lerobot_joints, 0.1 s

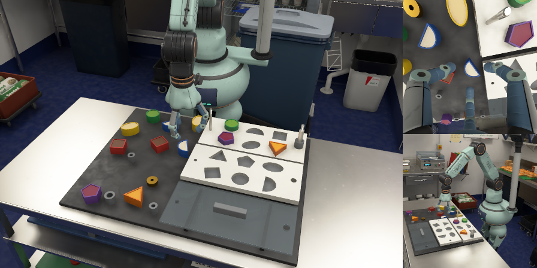R joints -9 26 106 0 44 -39, 471 75 91, -1 1 -100, 67 74 0, 61, tips 0 -39 146, 33 19 147, -33 19 146. Torso joints 314. Base. Camera 1255 361 711, -76 -23 -61, -29 96 0
{"j1.pos": -8.7, "j2.pos": 26.0, "j3.pos": 105.6, "j4.pos": -0.3, "j5.pos": 44.5, "j6.pos": -39.0, "grip.pos": 43, "thumb_x.pos": 0.0, "thumb_y.pos": -38.8, "thumb_z.pos": 146.3, "index_x.pos": 33.2, "index_y.pos": 19.2, "index_z.pos": 146.6, "middle_x.pos": -33.0, "middle_y.pos": 18.9, "middle_z.pos": 146.4, "t1.pos": 314.3, "forward.pos": 0.0, "left.pos": 0.0, "turn_left.pos": 0.0}

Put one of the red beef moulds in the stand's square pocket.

{"j1.pos": -2.9, "j2.pos": 28.4, "j3.pos": 104.6, "j4.pos": -0.7, "j5.pos": 42.9, "j6.pos": -46.4, "grip.pos": 43, "thumb_x.pos": 0.0, "thumb_y.pos": -39.2, "thumb_z.pos": 146.3, "index_x.pos": 34.0, "index_y.pos": 20.1, "index_z.pos": 146.5, "middle_x.pos": -33.3, "middle_y.pos": 18.9, "middle_z.pos": 146.3, "t1.pos": 314.3, "forward.pos": 0.0, "left.pos": 0.0, "turn_left.pos": 0.0}
